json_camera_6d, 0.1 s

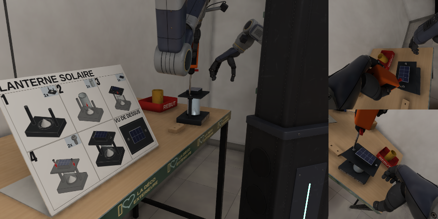R 262 -140 1169, 0 97 25, -93 -10 36, 66, tips 15 6 124, 21 87 125, 4 87 125, -13 88 122, -28 90 109. L 109 -221 1041, 0 96 27, 26 26 -93, 36, tips 13 -20 124, 22 -70 125, 6 -71 125, -12 -65 121, -28 -67 109. Base. Camera 352, 0 -96 -26
{"right": {"position": [0.262, -0.140, 1.169], "rotation": [-0.374, 0.233, -0.897, -0.927, -0.096, 0.362], "gripper": 0.066, "thumb": [0.015, 0.006, 0.124], "index": [0.021, 0.087, 0.125], "middle": [0.004, 0.087, 0.125], "ring": [-0.013, 0.088, 0.122], "little": [-0.028, 0.090, 0.109]}, "left": {"position": [0.109, -0.221, 1.041], "rotation": [0.965, -0.071, 0.254, 0.264, 0.260, -0.929], "gripper": 0.036, "thumb": [0.013, -0.020, 0.124], "index": [0.022, -0.070, 0.125], "middle": [0.006, -0.071, 0.125], "ring": [-0.012, -0.065, 0.121], "little": [-0.028, -0.067, 0.109]}, "base": [0.000, 0.000, 0.000]}

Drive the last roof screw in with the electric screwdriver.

{"right": {"position": [0.262, -0.140, 1.169], "rotation": [-0.374, 0.234, -0.897, -0.927, -0.096, 0.362], "gripper": 0.067, "thumb": [0.015, 0.006, 0.124], "index": [0.021, 0.087, 0.125], "middle": [0.004, 0.087, 0.125], "ring": [-0.012, 0.088, 0.122], "little": [-0.028, 0.090, 0.109]}, "left": {"position": [0.108, -0.226, 1.039], "rotation": [0.965, -0.071, 0.254, 0.264, 0.259, -0.929], "gripper": 0.021, "thumb": [0.019, -0.053, 0.114], "index": [0.021, -0.052, 0.119], "middle": [0.005, -0.060, 0.121], "ring": [-0.012, -0.065, 0.121], "little": [-0.027, -0.067, 0.109]}, "base": [0.000, 0.000, 0.000]}
